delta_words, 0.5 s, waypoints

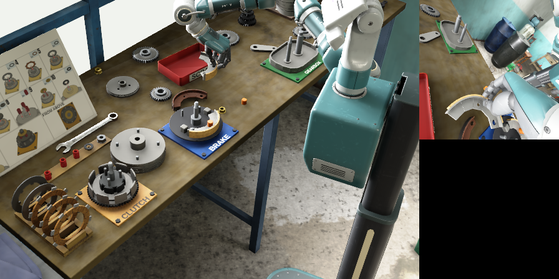R 60 1065 1558, 0 100 1, 100 0 -9, 0, tips 15 39 124, 24 54 126, 7 54 125, -10 42 56, -22 42 51. Base. Camera 2044, 2 67 74, 100 -3 0

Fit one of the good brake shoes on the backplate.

R left 39 up 6 near 47 ccw 48 close 1t508547466i493473484m497474483r500500500l500500500 B500500500
